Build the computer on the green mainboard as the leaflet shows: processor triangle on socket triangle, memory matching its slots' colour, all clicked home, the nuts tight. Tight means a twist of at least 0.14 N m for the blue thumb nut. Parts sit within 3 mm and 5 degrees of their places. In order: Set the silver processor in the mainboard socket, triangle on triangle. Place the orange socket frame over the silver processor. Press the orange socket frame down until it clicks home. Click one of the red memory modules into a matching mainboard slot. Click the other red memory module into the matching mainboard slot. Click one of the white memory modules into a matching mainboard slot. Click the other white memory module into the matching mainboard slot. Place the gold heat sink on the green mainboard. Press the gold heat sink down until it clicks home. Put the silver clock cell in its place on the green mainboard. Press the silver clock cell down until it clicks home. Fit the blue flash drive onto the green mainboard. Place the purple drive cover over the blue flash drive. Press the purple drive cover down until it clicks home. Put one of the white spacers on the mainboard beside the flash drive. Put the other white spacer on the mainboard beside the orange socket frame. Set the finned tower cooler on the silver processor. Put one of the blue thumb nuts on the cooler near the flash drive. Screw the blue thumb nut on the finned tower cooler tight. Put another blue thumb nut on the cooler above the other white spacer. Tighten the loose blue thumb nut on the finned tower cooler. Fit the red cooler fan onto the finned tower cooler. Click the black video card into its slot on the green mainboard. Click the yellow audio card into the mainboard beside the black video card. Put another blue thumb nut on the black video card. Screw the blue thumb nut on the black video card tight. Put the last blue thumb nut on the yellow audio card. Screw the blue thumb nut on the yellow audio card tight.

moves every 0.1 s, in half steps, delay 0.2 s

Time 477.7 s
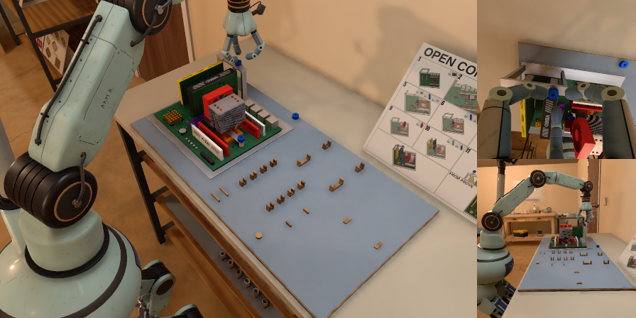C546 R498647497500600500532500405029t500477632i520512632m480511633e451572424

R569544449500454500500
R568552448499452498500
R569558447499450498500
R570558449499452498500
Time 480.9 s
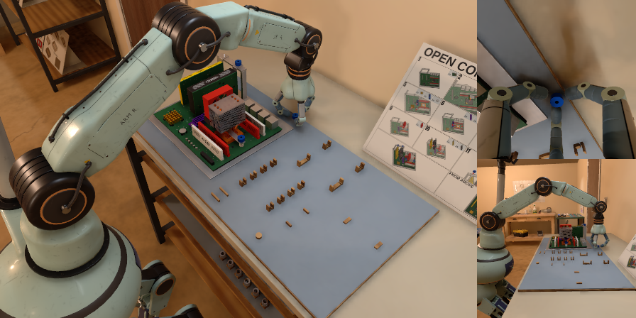C546 R535681468500600500593500463029t500477632i520512632m480511633e472586418

hold
hold
R500500500m500501500
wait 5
Rt500505500i496497500m504497500
R500502500
Ri496497500
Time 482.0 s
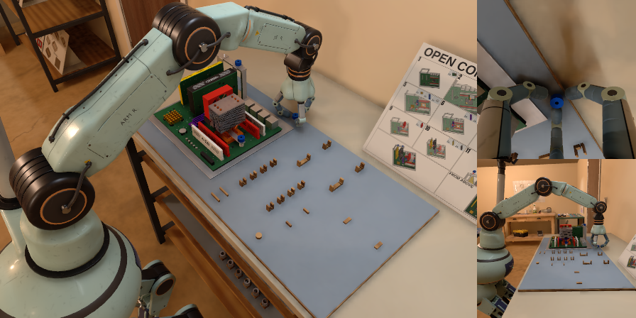C546 R535681468500600500593500463025t500480632i518510633m482511632e472586418

R500504500t500503500i496498500m504498500
Rt500503500i496498500m504498500
Ri500501500
Rt500504500i500500499m504498500
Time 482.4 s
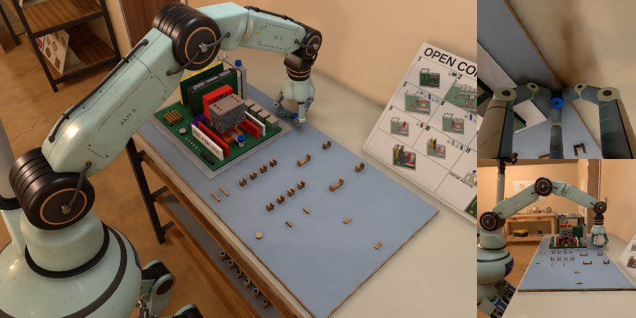C546 R535681468500600500593500463018t500483632i516509633m485508632e472586418

Rt500500499i497498498m501499499
R500502500t500502498i493496496m504497497
Rt500504497i490494494m507496495
hold
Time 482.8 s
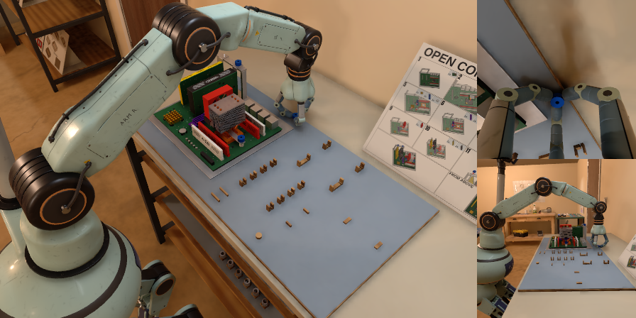C546 R535681468500600500593500463016t500484632i515509633m487508632e472586418

hold
hold
R497492499m506496496
R497482499
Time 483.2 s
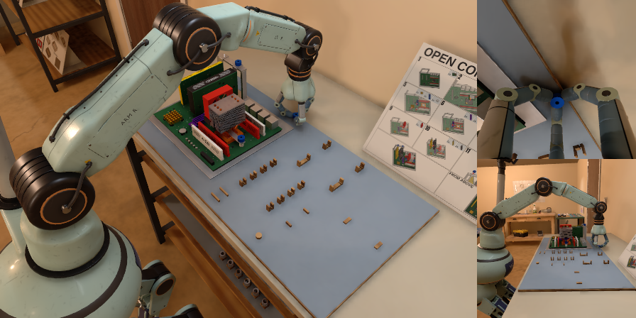C546 R535681468500600500593500463015t500485631i515508633m488508631e472587418

R495474503500490500500
R490470507500476500500t500503498i493497496m505497497
R480466517500452500500t500502499i495498497m504498498
R471462526500430500500
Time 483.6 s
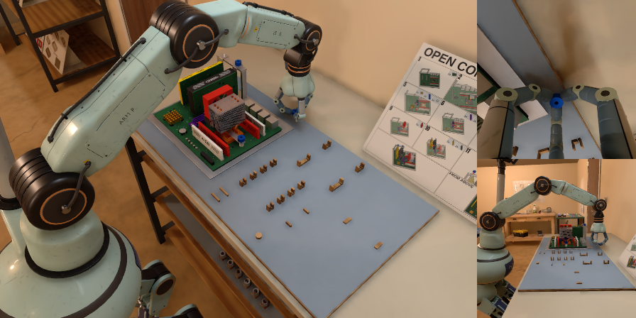C546 R534675469500600500597500476014t500484632i514507632m487507631e470584418

R464462530500416500500t500503498i494497497m505497497
R463462532500408500500t500504497i493497496m506497496
R461460533500406500500i493496496m507496496
R461458533500406500500
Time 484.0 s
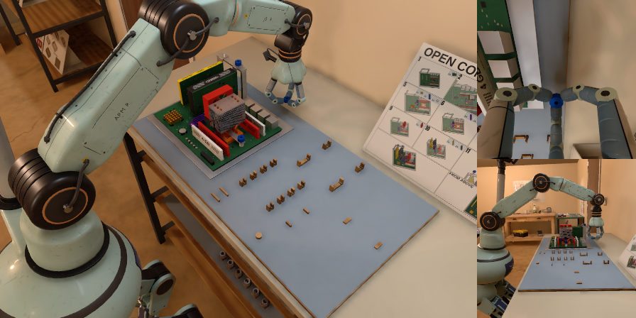C546 R527668475500600500595500531015t500484631i514508632m487507632e465580419

R461458533500404500500t500504498
R462462531498406501500
R463462532500408500500
R461462533500406500500
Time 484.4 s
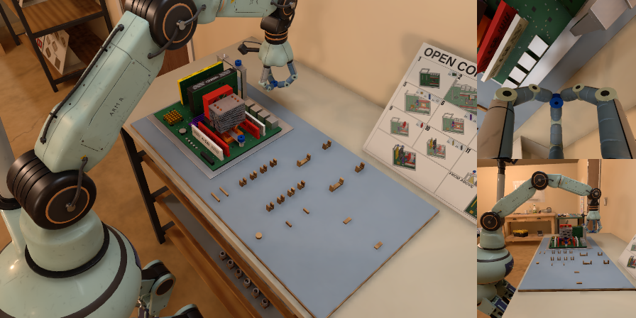C546 R518659482500600500551500586014t500484631i514507632m487507632e460576421

R460464532500406500500
R461468533500406500500
R463472532500406500500
R463478532500408500500
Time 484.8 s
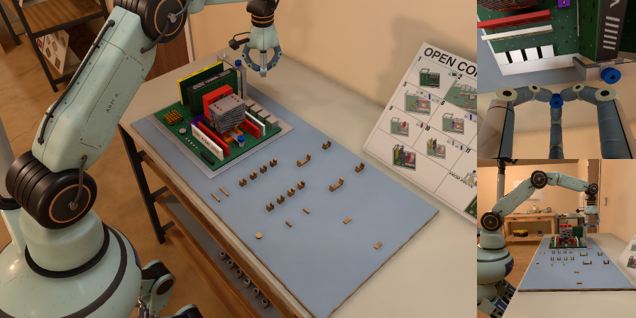C546 R509650491500600500473500596014t500484631i514507632m487507632e456574423

R463482532500406500500
R462488531500408500500
R461492533500408500500
R461496533500406500500
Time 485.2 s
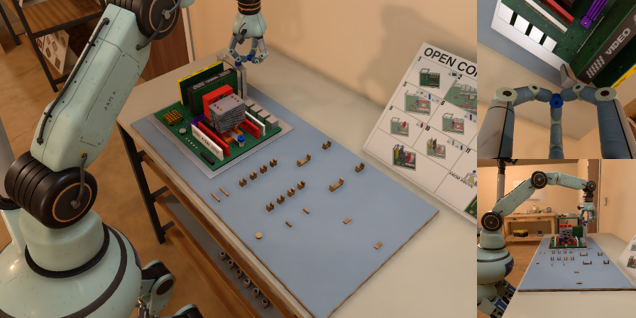C546 R501647497500600500422500562014t500484631i514507632m487507632e452574426

R463500532500406500500
R463502532502408499500
R462504531502408499500
R462504531500408500500
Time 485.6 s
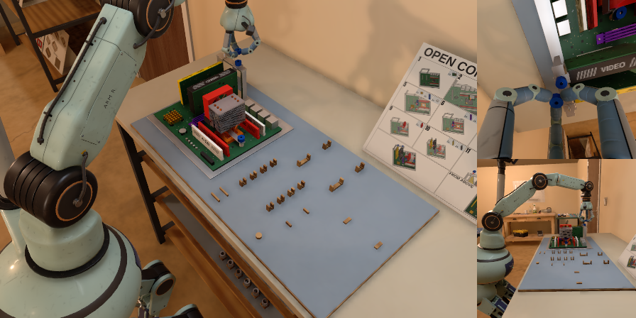C546 R492647505500600500401500486014t500484631i514507632m487507632e449576429

R465504529500418500500
R471504526500430500500
R481502516502450499500
R489502510502470499500
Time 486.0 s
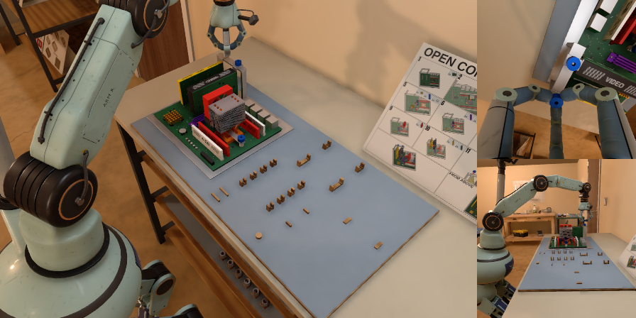C546 R485647511500600500422500437014t500484631i514507632m487507632e446578433

R495500503500486500500t500503498i494497497m506497496
R498500501t500502499i495498498m504498497
hold
Ri495498497
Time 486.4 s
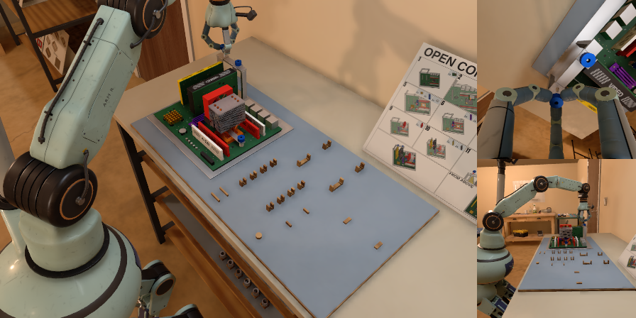C546 R484647512500600500432500427015t500484632i514507633m487507631e445578434

hold
hold
hold
R502502499
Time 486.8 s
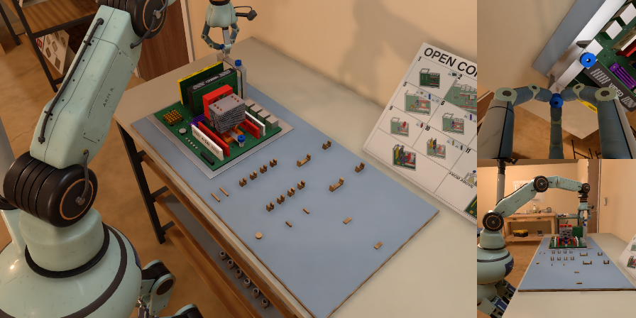C546 R484648512500600500432500427015t500484632i514508633m487507631e445578434

R503504496
R503506496
R502506499
R500508500
R500510500
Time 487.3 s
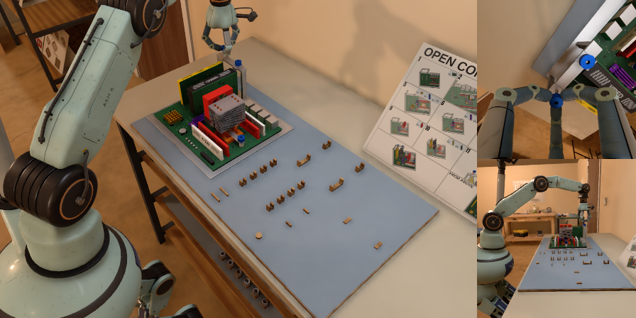C546 R484649511500600500432500427015t500484632i514508633m487507631e446578434

R500510500
R500510500
R500508500
R500506500
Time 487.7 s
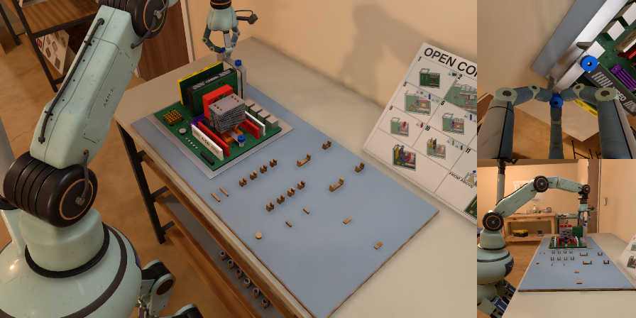C546 R484651511500600500432500427015t500484632i514508633m487507631e446579434

R500504500
R500504500
R500504500
R500504500t500503498i495497497m505497497
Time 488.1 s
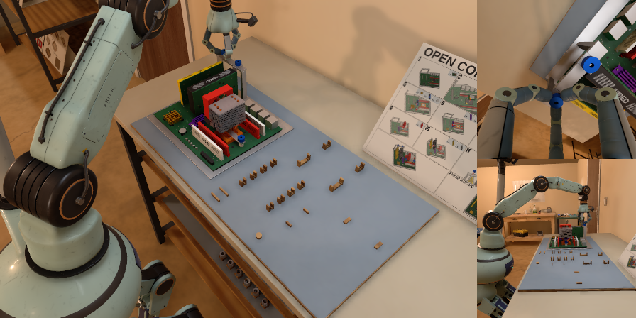C546 R484652511500600500432500427015t500484632i514508633m487507631e446579434

R500504500i496497497
hold
R501504502
hold
R500500500i495497498
Rt500503499m506497497
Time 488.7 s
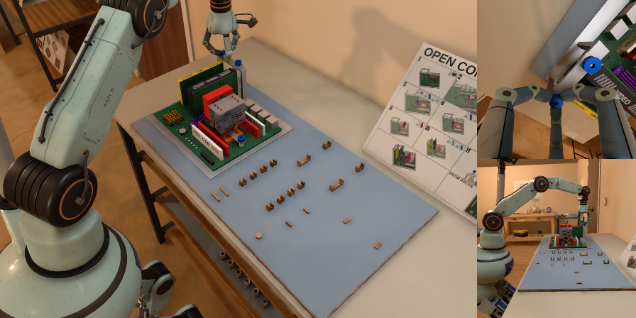C546 R484652511500600500432500427015t500484631i514507632m487507631e446579434

Ri495497497
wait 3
R503500501500504500500i496498498m505497497
R503502501500540500500
R500502500500584500500
R500502500500604500500t500503498i495497497m506496496
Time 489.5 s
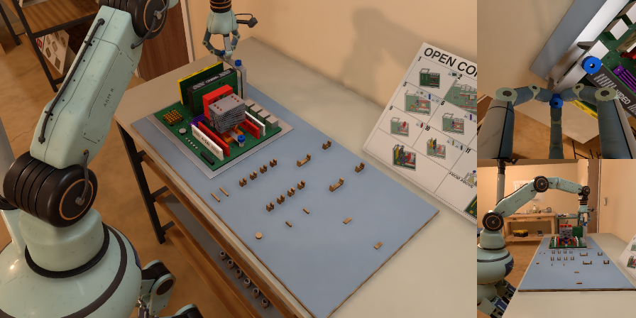C546 R484652511500600500423500436015t500485631i514507632m487507632e446579434

R503504501500606500500t500504498i494497497
R503502501498608501500t500504497i493497496m507495495
R502502499501606502500
R502502499501608502500
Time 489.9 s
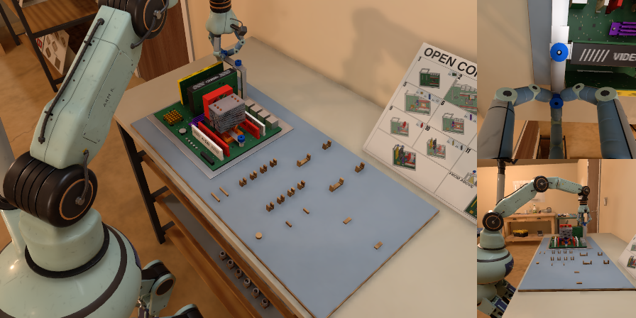C546 R484653511500600500401500511014t500485631i514507632m487507631e446579434

R500502500500608500500t500504498
R500502500500608500500
R502502499501608502500
R502502499501610502500
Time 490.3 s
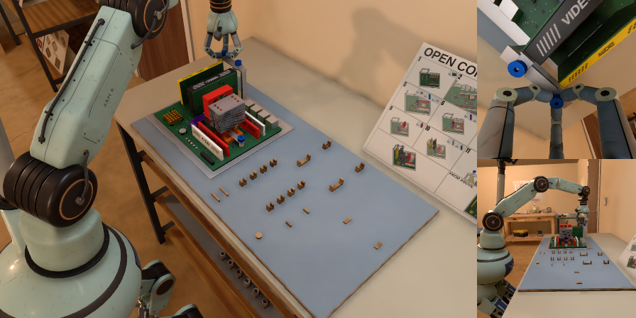C546 R484653511501600500440500580014t500485631i514507632m487507631e446579434

R502502499498610501500
R502502499498606501500
R500502500500608500500
R500502500500608500500
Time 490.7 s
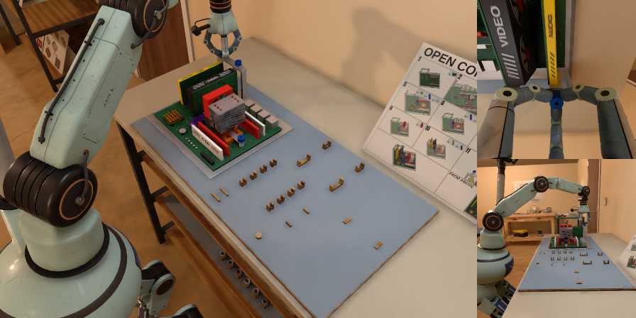C546 R484653511500600500509500600014t500485631i514507632m487507631e446579434

R502502499501608502500
R502502499501608502500
R500502500500606500500
R500502500500608500500
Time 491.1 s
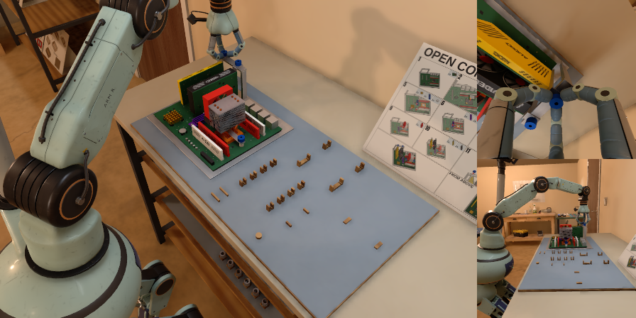C546 R484653511500600500579500561014t500485631i514507632m487507631e446579434

R500502500500608500500
R500502500500610500500
R500502500500608500500
R500500500500608500500
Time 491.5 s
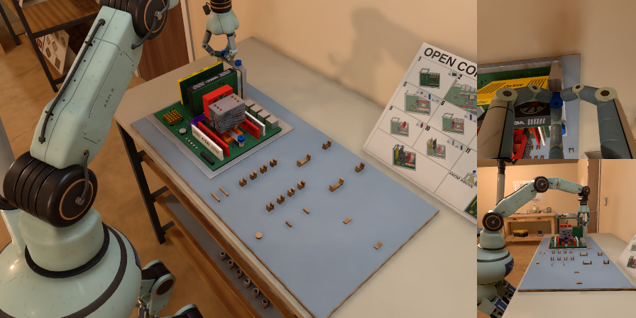C546 R484653511500600500596500474014t500485631i514507632m487507631e446579434

R500500500500606500500
R501502502500608500500
R501502502500606500500
R500502500500608500500
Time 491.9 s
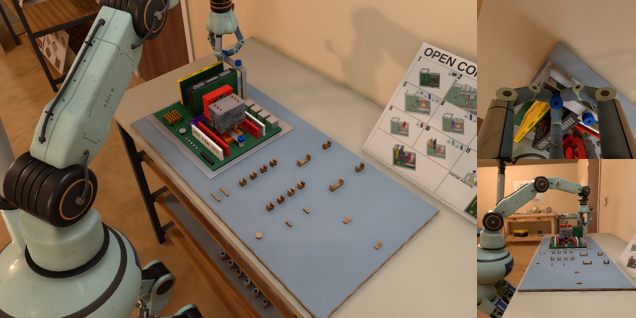C546 R484653511500600500547500412014t500485631i514507632m487507631e446579434

R500504500500604500500
R501504502500566500500
R501502502500524500500
hold
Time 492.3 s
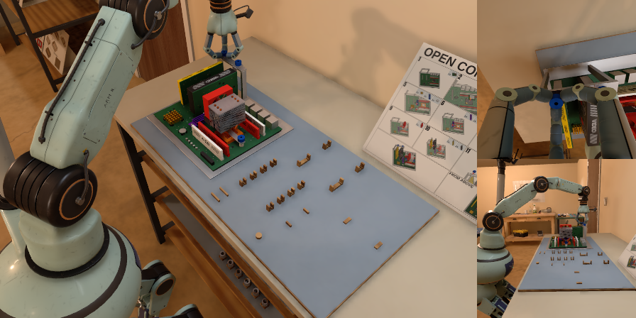C546 R484653511500600500482500402014t500485631i514507632m487507631e446579434

hold
R502502499500496500500t500503498i495498498m505496497
R502502499500490500500t500501499i498499499m502498499
R501498502500474500500t500499500i501500500m500501500
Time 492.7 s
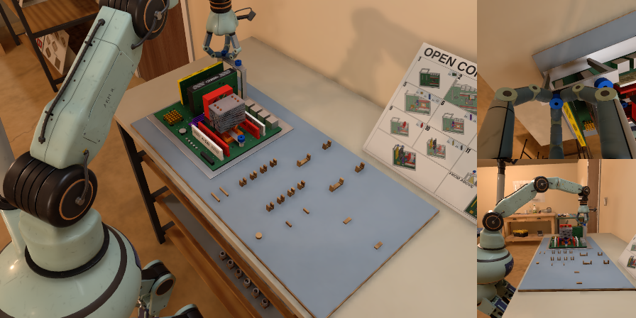C546 R484653511500600500478500402014t500485631i514507632m487507631e446579434

R501494502500454500500t500497500i503501500m498502500
R501492502500424500500t500497500i503502500m498502500
R500492500500400500500
R500494500500388500500i501501500
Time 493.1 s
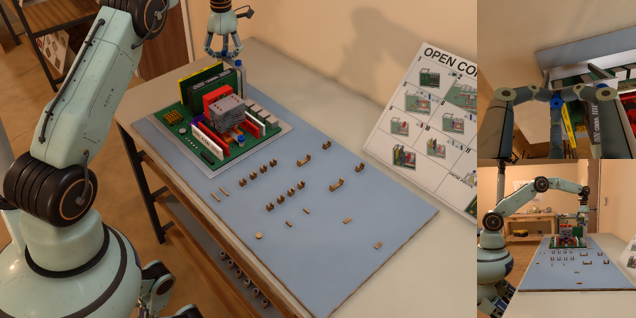C546 R484652511500600500504500400019t500482631i515508632m485508632e446579434

R500498500500386500500m500500499
R500500500500386500500i501500500m499501500
R500500500500386500500t500499501i501501500
R500500500500390500500m499501501
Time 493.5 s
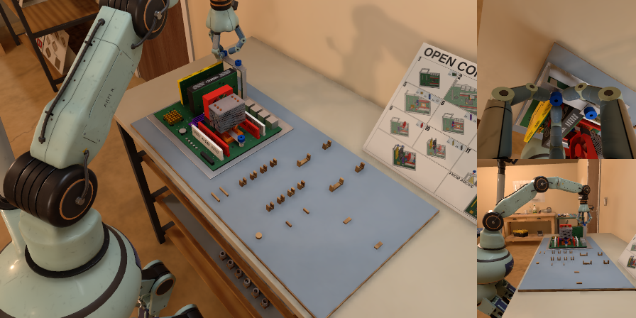C546 R484651512500600500577500437022t500481631i517509632m484509631e446579434

R500500500500388500500t500499501m499501501
R500500500500388500500
R500500500500386500500
R500500500500388500500
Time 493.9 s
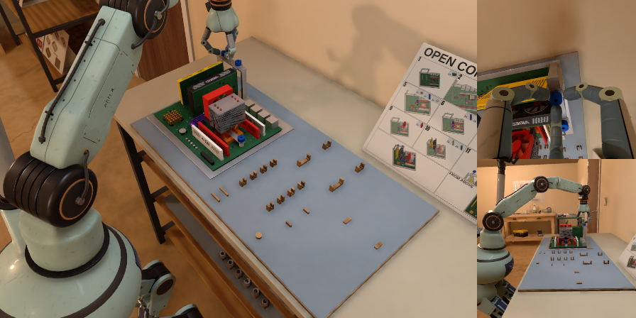C546 R484651512500600500599500516024t500480632i518510632m483510632e446579434

R500500500500388500500
R500500500502386499500
R500502500502388499500
R500500500499390498500
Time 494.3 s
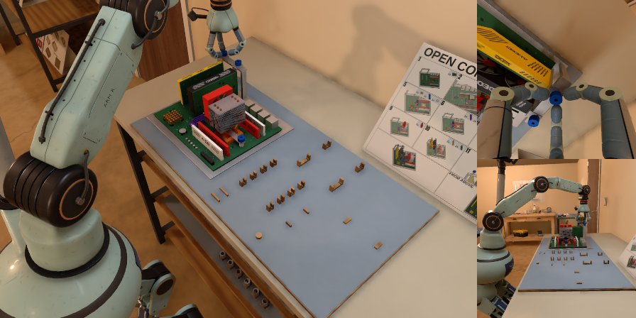C546 R484651512500600500552500585024t500480632i518510632m483510632e446579434

R500500500499388498500
R500500500500386500500
R502500499500388500500
R500500500499388498500
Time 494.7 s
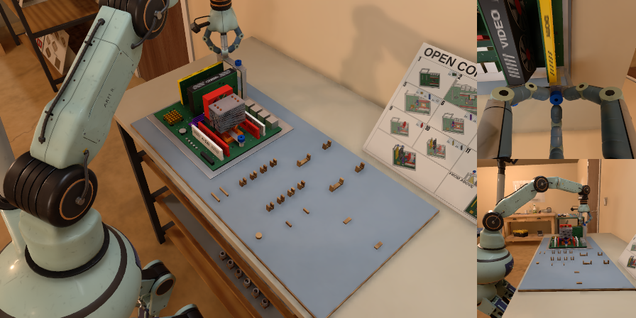C546 R484651512500600500471500596024t500480632i518510632m483510632e446579434

R500500500499386498500
R500500500500386500500
R500500500500388500500
R500500500502390499500
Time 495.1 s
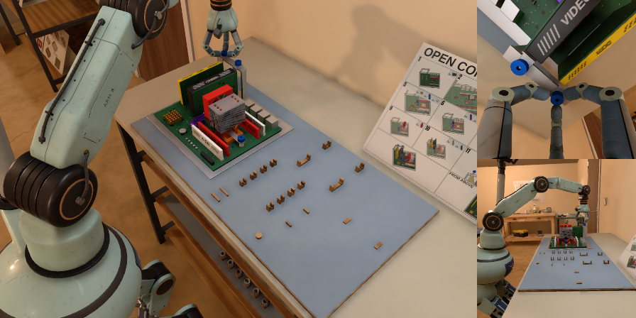C546 R484651511500600500409500540024t500480632i518510632m483510632e446579434

R498500501502386499500
R500500500499386498500
R500500500499396498500
R500500500500436500500
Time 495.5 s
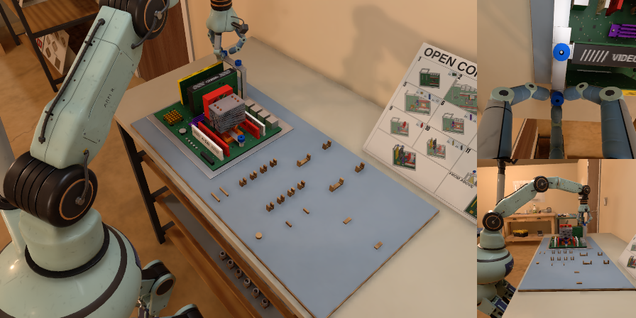C546 R484651511500600500414500448024t500480632i518510632m483510632e446579434

hold
R500500500500496500500
hold
hold
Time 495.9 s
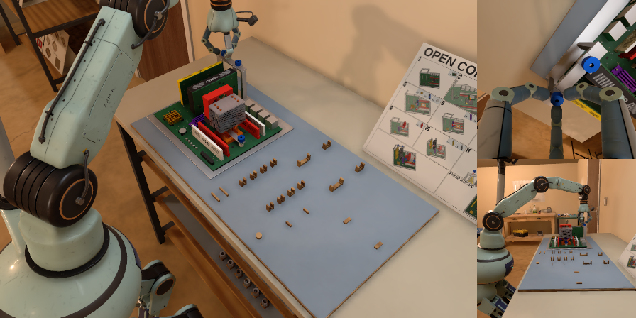C546 R484651511500600500432500426024t500480632i518510632m483510632e446579434

R500500500500508500500t500505500i496498500m504498500
R500500500500518500500
R500500500500544500500m504498500
R500500500500574500500t500500499i499499499m501499499
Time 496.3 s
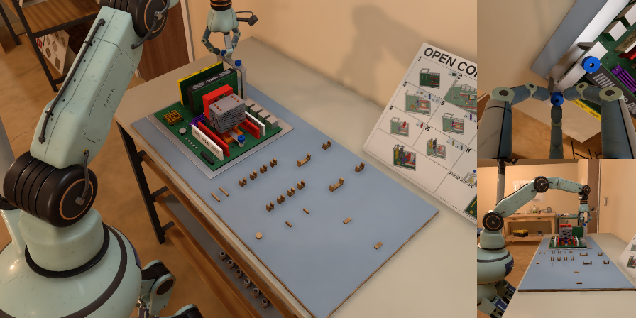C546 R484651512500600500430500429021t500482632i516509632m484509632e446579434

R500500500500598500500t500504497i493496495m506496495
R500500500500612500500t500508495i487493491m512492491
R501500502500618500500t500510494i485492489m514491489
R503500501501618502500i486493490
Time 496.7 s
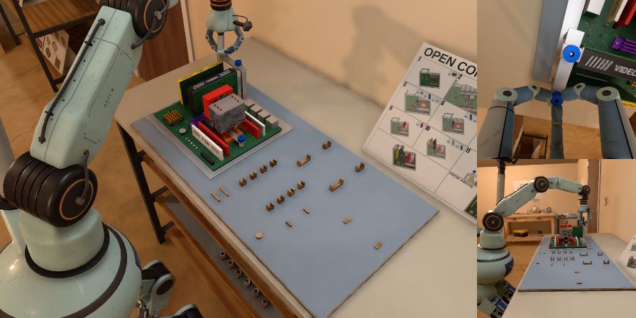C546 R484651511500600500400500492014t500485631i514507631m487508631e446579434

R502500499501618502500
R500498500500618500500m512491491
R501498502500620500500
R501498502501618502500
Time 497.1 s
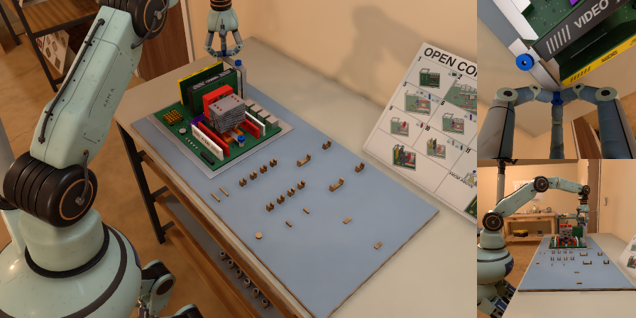C546 R484651511500600500431500573014t500485631i514507631m488508631e446579434

R501500502501618502500
R501500502501618502500
R501500502501618502500
R501500502500616500500
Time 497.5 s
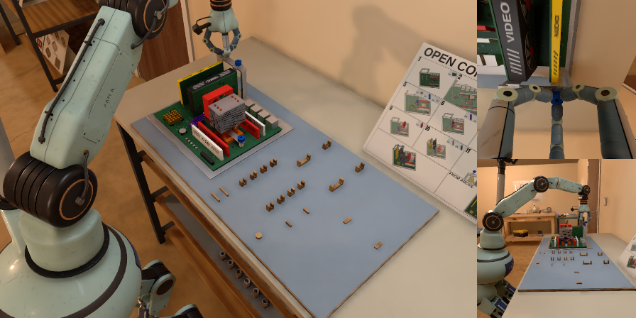C546 R484651511500600500503500600014t500485631i514507631m488508631e446579434

R501500502500616500500
R501500502501620502500
R501500502501618502500
R501500502500618500500
